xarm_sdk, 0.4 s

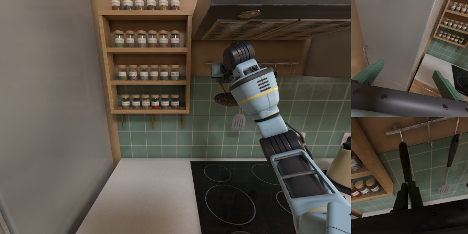R 474 -701 533, 64 -65 -40, -71 -70 1, 8. L 271 302 528, 86 -41 -29, -43 -90 -2, 110. Head -45 17. Camera 118 -66 576, 67 -67 -30, -71 -71 0
right.set_servo_cartesian([473.7, -701.1, 533.3, 178.0, -66.4, -43.4])
right.set_gripper_position(63)
left.set_servo_cartesian([271.4, 301.6, 528.5, -176.7, -72.9, -28.7])
left.set_gripper_position(850)
head.move(-45.0, 17.4)

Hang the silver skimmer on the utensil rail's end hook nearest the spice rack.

right.set_servo_cartesian([474.8, -701.9, 522.3, 178.1, -66.4, -43.5])
right.set_gripper_position(3)
left.set_servo_cartesian([271.3, 301.5, 528.5, -176.7, -72.9, -28.7])
